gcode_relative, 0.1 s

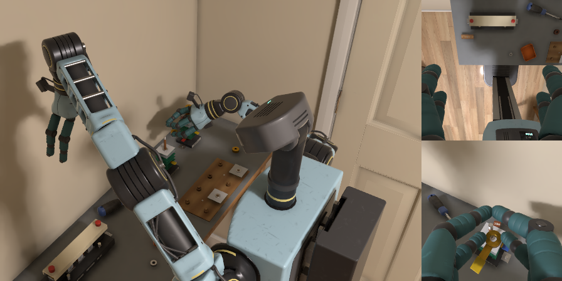R 577 -363 194, 75 42 -50, 49 -87 0, 0, tips 19 -6 130, 19 7 130, -19 19 131, -19 -15 131. L 505 119 514, 0 0 -100, 0 -100 0, 112, tips 19 66 131, 19 -66 131, -19 -66 131, -19 66 131. Base. Camera -214 786 1302, 38 -67 -64, -86 -51 3

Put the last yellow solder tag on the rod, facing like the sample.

T1 G91 G1 X6.1 Y4.5 Z-1.4 A0.0 B-0.2 C0.6 S0.0
